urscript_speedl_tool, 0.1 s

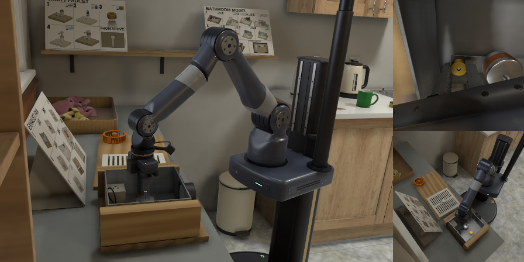R -134 545 1047, 0 100 1, 56 1 -83, 25. Base. Camera 593, 2 31 95, 100 -6 0

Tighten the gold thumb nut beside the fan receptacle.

speedl(in_tool([0.000, 0.000, 0.000, -0.01, -0.04, 0.03]), a=5)
rq_move(174)
set_base([0.000, 0.000, 0.00])
